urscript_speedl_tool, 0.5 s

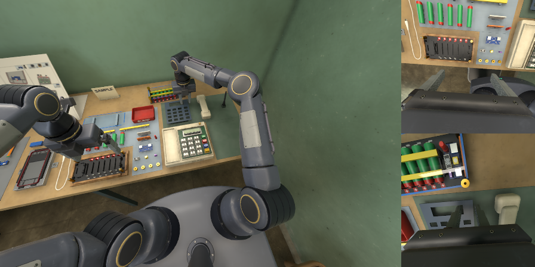R -82 582 583, 0 100 0, 98 1 21, 32. L -325 429 198, 0 100 0, 98 0 20, 110. Base. Head -12 57. Camera 607, 0 84 54, 100 0 0

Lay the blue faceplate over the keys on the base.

speedl(in_tool([-0.002, 0.001, -0.004, 0.00, 0.01, 0.00]), a=5) # right
rq_move(205) # right
speedl(in_tool([0.000, 0.000, 0.000, 0.00, 0.00, 0.00]), a=5) # left
rq_move(0) # left
set_base([0.000, 0.000, 0.000])
set_head([0.00, 0.00])
